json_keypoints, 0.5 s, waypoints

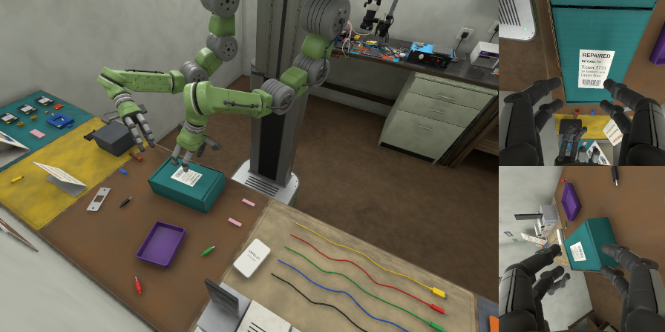R 574 -195 149, 34 77 -54, -22 -49 -84, 58, tips 19 -37 147, 18 36 147, -18 36 147, -18 -36 147. L 551 -33 138, 8 -31 -95, 99 11 5, 60, tips 18 38 147, 18 -38 147, -18 -37 146, -18 37 147. Base. Camera 935 410 712, -59 -32 -74, -50 87 2
{"right": {"points": [532.7, -287.2, 213.6, 582.6, -175.9, 181.5, 565.4, -214.2, 116.0], "thumb": [18.9, -37.4, 147.0], "index": [18.4, 36.4, 146.8], "middle": [-18.4, 36.1, 146.9], "ring": [-18.4, -36.2, 146.7]}, "left": {"points": [541.6, 4.3, 251.8, 590.6, -28.4, 139.8, 511.2, -36.9, 136.1], "thumb": [18.1, 38.3, 146.6], "index": [18.4, -37.6, 146.6], "middle": [-18.4, -36.9, 146.5], "ring": [-18.4, 37.1, 146.9]}, "base": [0.0, 0.0, 0.000]}

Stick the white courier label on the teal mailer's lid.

{"right": {"points": [533.2, -287.1, 213.1, 583.4, -175.1, 182.3, 565.6, -214.8, 114.4], "thumb": [18.9, -38.5, 147.0], "index": [18.4, 38.2, 146.8], "middle": [-18.4, 37.9, 146.9], "ring": [-18.4, -38.0, 146.6]}, "left": {"points": [493.4, 86.6, 286.3, 542.6, 54.5, 174.0, 461.6, 46.0, 170.6], "thumb": [18.2, 38.6, 146.6], "index": [18.4, -38.6, 146.6], "middle": [-18.4, -38.3, 146.4], "ring": [-18.4, 38.5, 146.9]}, "base": [0.4, 0.7, 0.000]}
